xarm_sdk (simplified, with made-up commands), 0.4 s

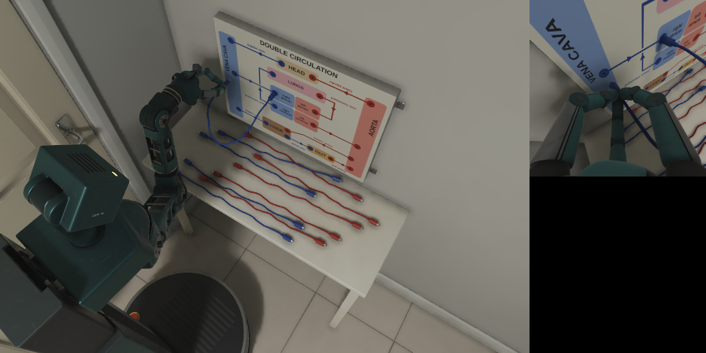R 593 225 309, 86 -25 -45, -50 -59 -63, 4, tips 0 -8 150, 10 6 152, -10 6 152. Base. Camera 30 -455 1262, 37 33 -87, 64 -76 -2
arm.set_servo_cartesian([592.9, 225.0, 309.3, -125.7, -39.3, -81.5])
arm.set_gripper_position(22)
arm.move_thumb(0.0, -8.2, 150.2)
arm.move_index(9.8, 5.7, 151.8)
arm.move_middle(-9.7, 5.6, 151.8)
base.move(0.0, 0.0, 0.0)

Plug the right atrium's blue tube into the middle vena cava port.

arm.set_servo_cartesian([607.8, 226.8, 310.0, -124.1, -39.4, -81.7])
arm.set_gripper_position(0)
arm.move_thumb(0.0, -7.5, 150.1)
arm.move_index(2.9, 1.7, 148.2)
arm.move_middle(-2.8, 1.7, 148.2)
base.move(-0.1, 0.0, 0.0)
